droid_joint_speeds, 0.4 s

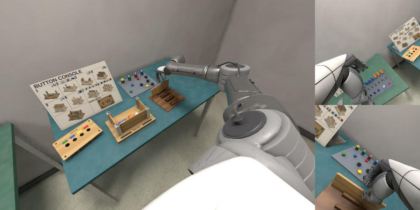R joints 40 66 -51 73 72 -35 10, 725 -553 915, 5 1 -100, 99 10 6, 15, tips 16 35 134, 25 66 135, 7 67 135, -11 43 71. L joints -13 88 69 123 102 -105 30, 367 529 1380, 0 0 -100, -100 0 0, 104, tips 9 10 133, 25 -112 135, 7 -113 135, -11 -113 131. Torso joints 814. Base. Head -38 47. Camera 117 -49 1513, 53 -42 -73, -62 -79 0

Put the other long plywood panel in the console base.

[-0.03, -0.09, -0.01, -0.12, 0.02, 0.07, -0.10, 0.89, 0.000, 0.005, -0.002, 0.000, -0.002, 0.000, 0.000, -0.007, -0.001, 0.000, 0.000, 0.000, 0.00, 0.00, 0.00, 0.00, 0.00, 0.00, 0.00, 0.00, 0.000, 0.000, 0.000, 0.000, 0.000, 0.000, 0.000, 0.000, 0.000, 0.000, 0.000, 0.000, 0.000, 0.000, 0.000, 0.000, 0.00, 0.00]
